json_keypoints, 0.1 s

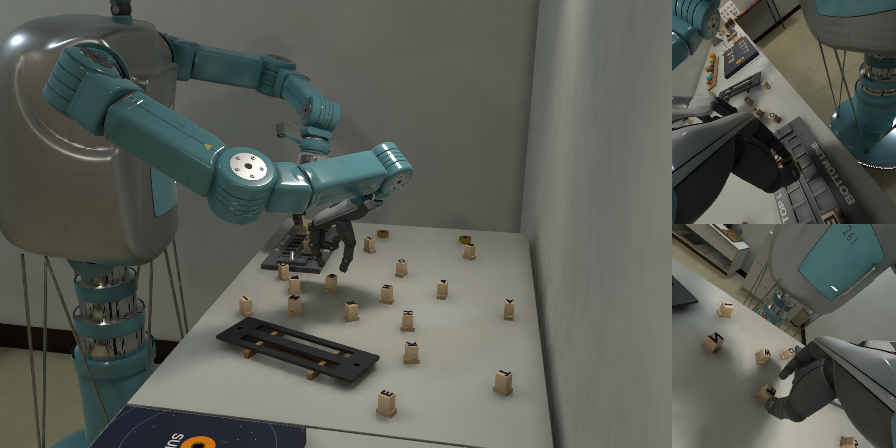R 471 -137 58, 0 1 -100, -86 51 1, 19, tips 15 23 124, 15 71 125, 6 43 74. L 401 72 83, -9 21 -97, 15 97 20, 4, tips 15 -32 124, 16 -58 125, 6 -45 65. Base. Camera 460 -1396 564, 1 95 -32, 100 -2 0
{"right": {"points": [471.4, -137.4, 178.4, 487.6, -146.6, 58.3, 454.2, -126.6, 58.5], "thumb": [15.0, 23.1, 124.2], "index": [15.1, 71.0, 125.2], "middle": [6.1, 43.1, 73.8]}, "left": {"points": [411.9, 46.7, 199.3, 403.0, 83.8, 84.9, 399.4, 60.4, 80.1], "thumb": [15.3, -31.9, 123.8], "index": [15.9, -57.7, 125.2], "middle": [6.2, -44.5, 64.8]}, "base": [0.0, 0.0, 0.000]}

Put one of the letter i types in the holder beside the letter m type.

{"right": {"points": [472.0, -137.6, 177.5, 488.2, -147.4, 57.4, 454.9, -127.5, 57.6], "thumb": [15.0, 22.5, 124.2], "index": [14.6, 71.1, 124.9], "middle": [5.8, 43.2, 73.3]}, "left": {"points": [399.8, 47.5, 196.1, 392.4, 84.0, 81.6, 388.4, 64.9, 77.5], "thumb": [16.3, -44.5, 120.1], "index": [17.9, -45.8, 121.1], "middle": [6.2, -44.5, 62.7]}, "base": [0.1, 0.0, 0.000]}
